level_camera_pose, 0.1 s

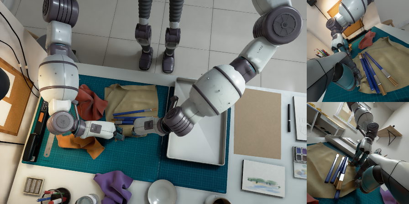R -155 997 154, 31 95 -8, 94 -31 -15, 0, tips 21 52 151, 29 70 154, 5 67 153. L -32 1003 175, -5 100 -3, 100 5 7, 0, tips 21 -54 151, 30 -67 154, 6 -66 153. Base. Camera 1038, 1 96 29, 100 -1 0
R461749288531595492594469485000t500500500i500500500m500500500 L492751294495600497600505507000t500500500i500500500m500500500 B500500500

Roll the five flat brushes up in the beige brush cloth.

R461748289530595491594469485000t501510497i500490496m500498499 L492749294493600496600507505000t501503503i500502501m500501502
